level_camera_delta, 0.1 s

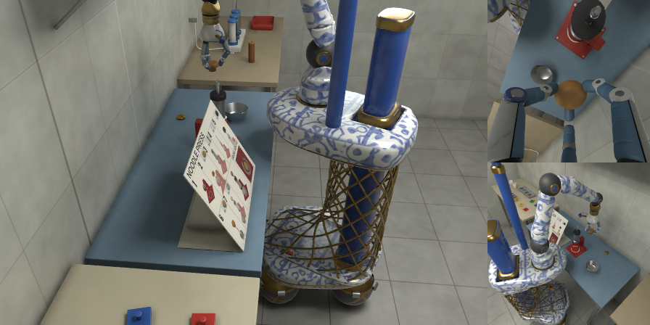R -118 628 1533, 0 100 1, -100 0 4, 43, tips 0 -26 145, 27 16 146, -27 16 145. Base. Camera 928, 0 58 82, 100 1 0

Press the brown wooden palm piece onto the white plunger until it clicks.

R513474446500485499485t500533481i454476464m545476466 B500500500
